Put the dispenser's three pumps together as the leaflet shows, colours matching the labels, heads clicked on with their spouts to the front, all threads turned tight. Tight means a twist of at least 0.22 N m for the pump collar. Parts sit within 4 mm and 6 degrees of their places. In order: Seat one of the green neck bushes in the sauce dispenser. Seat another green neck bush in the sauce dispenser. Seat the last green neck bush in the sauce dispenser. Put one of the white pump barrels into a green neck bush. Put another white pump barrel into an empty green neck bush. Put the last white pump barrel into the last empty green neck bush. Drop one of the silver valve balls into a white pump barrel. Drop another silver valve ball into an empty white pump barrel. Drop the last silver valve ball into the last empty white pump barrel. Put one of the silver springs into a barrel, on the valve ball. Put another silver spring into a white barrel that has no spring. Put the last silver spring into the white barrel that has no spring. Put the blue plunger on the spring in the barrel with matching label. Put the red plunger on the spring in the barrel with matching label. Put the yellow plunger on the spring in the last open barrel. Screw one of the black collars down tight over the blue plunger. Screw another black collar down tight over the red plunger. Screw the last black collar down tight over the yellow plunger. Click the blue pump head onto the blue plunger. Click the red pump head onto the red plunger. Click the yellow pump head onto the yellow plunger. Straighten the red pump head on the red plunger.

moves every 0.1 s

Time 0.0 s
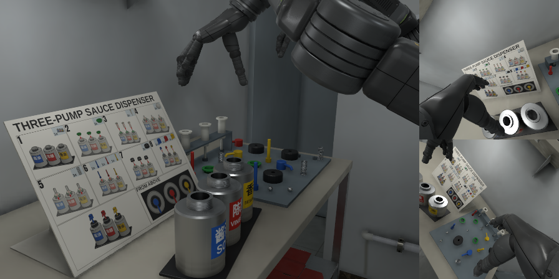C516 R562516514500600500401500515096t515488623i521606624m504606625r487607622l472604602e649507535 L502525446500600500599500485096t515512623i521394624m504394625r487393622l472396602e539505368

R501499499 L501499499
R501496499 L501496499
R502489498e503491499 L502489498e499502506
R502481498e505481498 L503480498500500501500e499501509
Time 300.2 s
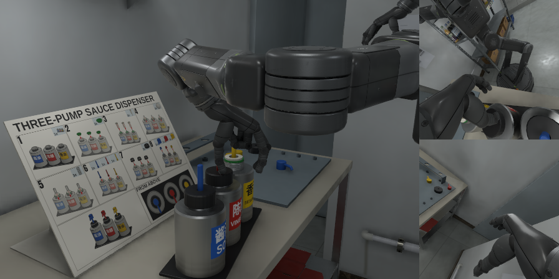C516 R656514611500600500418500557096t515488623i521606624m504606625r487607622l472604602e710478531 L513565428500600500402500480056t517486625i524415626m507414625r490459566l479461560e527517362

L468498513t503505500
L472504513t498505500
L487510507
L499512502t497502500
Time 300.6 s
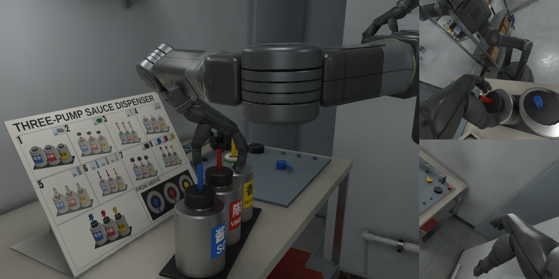C516 R655514611500600500418500557096t515488623i521606624m504606625r487607622l472604602e710478531 L504567432501600499402501480061t517491624i524415626m507414625r490459566l479461560e522516369

L502510500
L502506499
hold
hold
hold
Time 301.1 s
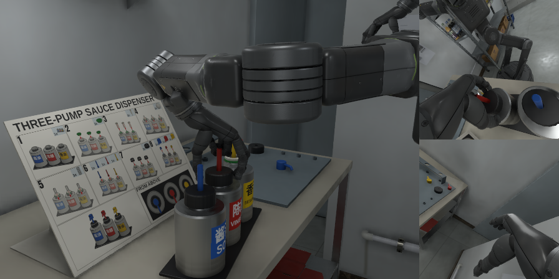C516 R656514611500600500418500557096t515488623i521606624m504606625r487607622l472604602e710478531 L504570432500600499402500480062t515491624i524415626m507414625r490459566l479461560e522516369

L500499501500499500500t500498500m500501500
L500499501500496500500t500493500i500503500m500503500r500500499l500500499
L500499501500488500500t500499500i500501500m500501500r500501500l500501500e505505493
L501499500500479500500t500502500
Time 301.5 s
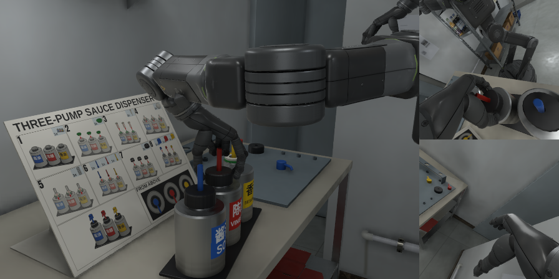C516 R656514611500600500418500557096t515488623i521606624m504606625r487607622l472604602e710478531 L504570432501600499405500469057t515488624i524416626m507416625r491460566l479461559e522517368

L501498500500469501500l500500501
L502498499500463501500t500502500
L502499499500459501500
L501499500501458500500e529503474
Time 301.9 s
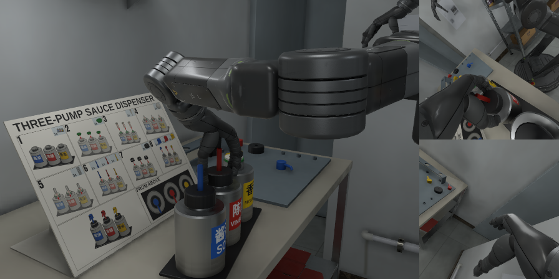C516 R656514611500600500418500557096t515488623i521606624m504606625r487607622l472604602e710478531 L504570432500600499434499425060t515491624i524416626m507416625r490460566l479461560e531517359

L501498501501458500500
L501498501501461500500
L501499500500475501500
hold
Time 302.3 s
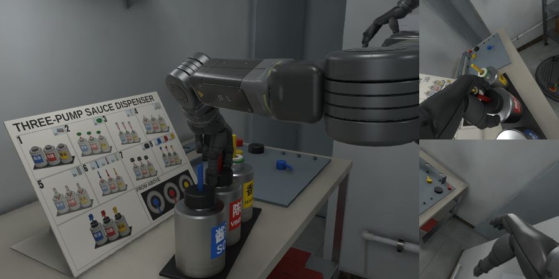C516 R656514611500600500418500557096t515488623i521606624m504606625r487607622l472604602e710478531 L504570432500600500472500404060t515491624i524416626m507416625r490460566l479461560e542517351

L501499501500498500500
L500499501
hold
L500499500500501500500t500495500i500505500m500505500
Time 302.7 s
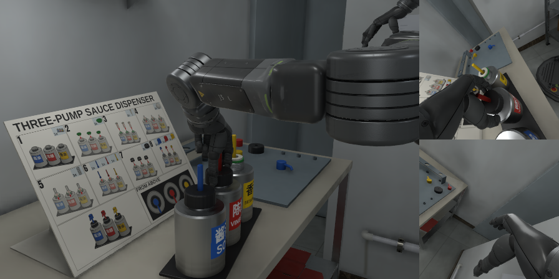C516 R656514611500600500418500557096t515488623i521606624m504606625r487607622l472604602e710478531 L504570432500600500473500404060t515491624i524416626m507416625r490460566l479461560e542517350

L501499500
L501499501500502500500t500495500i500505500m500505500
L501500501500504500500t500496500i500499500m500499500
L501500500500511500500t500499500i500501500m499500500
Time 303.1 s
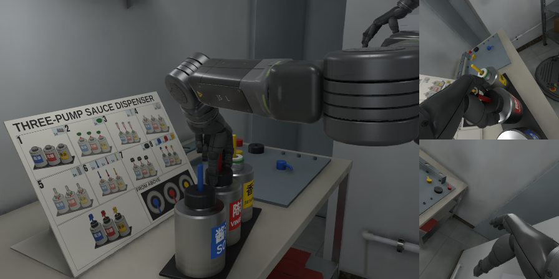C516 R656514611500600500418500557096t515488623i521606624m504606625r487607622l472604602e710478531 L504570432500600500468500405053t515486625i524418626m507418625r490460566l479461560e541517351

L501500500500519500500t500494500i500503500m500503500r500499499l500500499
L500499501500529500500t500489499i499507499m500507499r500500497l500500497e479506515
L500500501499536500500t500487498i499508499m500508499l501500497
L500500501499541500500r500500497
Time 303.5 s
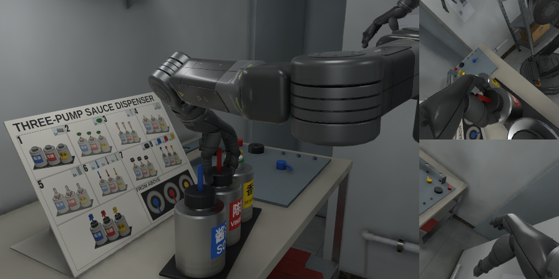C516 R656514611500600500418500557096t515488623i521606624m504606625r487607622l472604602e710478531 L504570432500600500433500426049t519484625i523420625m505420625r491460564l479461557e534518356

L500500500499542499500t496486497i500509499m501508498r500500497l501499497
L501499500500542499500t494487498
L501499500500543500500t491487498r500500497l500500498
L500499500500534500500t488488498r499500497l500500498e481500523
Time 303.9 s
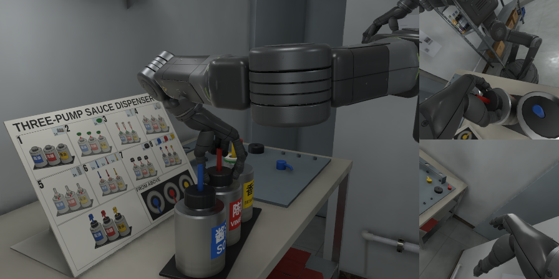C516 R656514611500600500418500557096t515488623i521606624m504606625r487607622l472604602e710478531 L505570432501600499403500474046t524482624i524422625m506420625r491460560l479460555e523517367

L499500501500519500500t485488498l500500498
Lr500499497l500499498
hold
hold
Lt490493499i500504500m501507499l500499499
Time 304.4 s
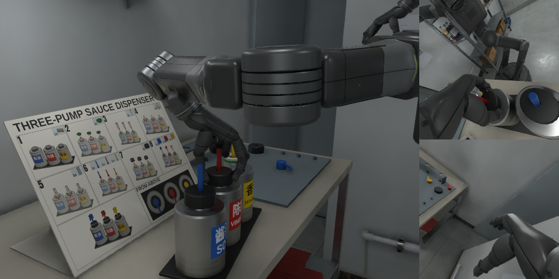C516 R656513611500600501418500557096t515488623i521606624m504606625r487607622l472604602e710478531 L504570431501600499401501484045t524481624i524423625m506420625r491459557l479459552e521517370

L499499505t496498500i500501500m500502500l499500500
Lt500501500i500499500m500499500r500500501l500500501
Lt499501500i500499500m500499500
Lt498502500i500499500m500498500
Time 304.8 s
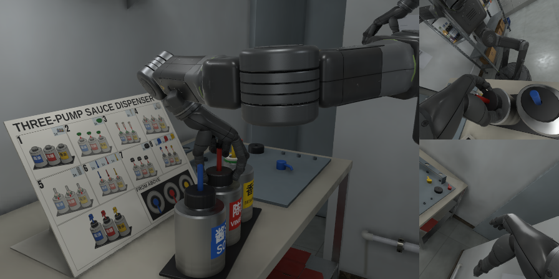C516 R656514611500600500418500557096t515488623i521606624m504606625r487607622l472604602e710478531 L504570432501600499401501485049t526483624i525420625m506418625r491459558l478459553e521517370

Lt498502500i499498500m500498500
Lt497507500i499495500m500494500r500501501l500501501
Lt493510500i499493500r499500503l500500502
Lt492508500m501497500r500500504l500500503
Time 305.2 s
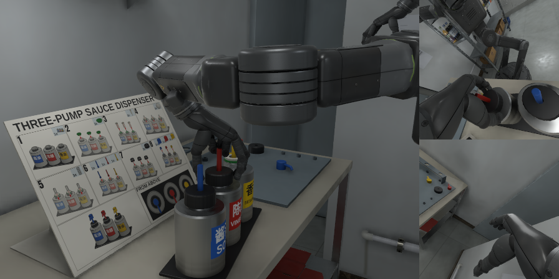C516 R656514611500600500418500557096t515488623i521606624m504606625r487607622l472604602e710478531 L504570433501600499401501485063t521491624i524414625m506413625r490460560l478460554e521517370

Lt494504500i500498500m501500500r500500503l500500503
Lt496500500r500500502
Li500501500m500501500r500500502l500500502
Lr500500502
Lr500500502
Lr500500503l501501502
hold
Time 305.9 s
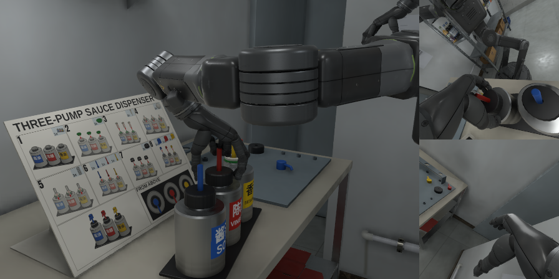C516 R656514611500600500418500557096t515488623i521606624m504606625r487607622l472604602e710478531 L504570432501600500401501484064t515492624i524413625m506414625r490460565l478460558e521517370

hold
L501486500t500503500i500497500m500497500
L501474501
L503469507500499500500
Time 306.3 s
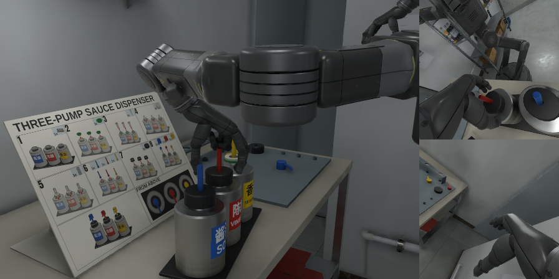C516 R656514611500600500418500557096t515488623i521606624m504606625r487607622l472604602e710478531 L504565432501600500401501484068t515494624i524411625m506412625r490460566l479461559e521517370

L505472515500496500500
L509475532500492500500
L513479546499488500500
L515488554500487500500
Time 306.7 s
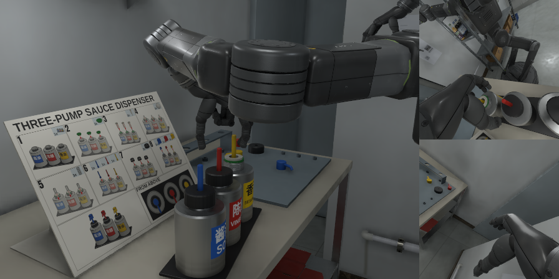C516 R656514611500600500418500557096t515488623i521606624m504606625r487607622l472604602e710478531 L507555444501600499403500475069t515495624i524411625m506411625r490460566l479461559e517516376

L515497555500486500500
L516506558500485500500
L518512563500484500500
L518516565501483501500
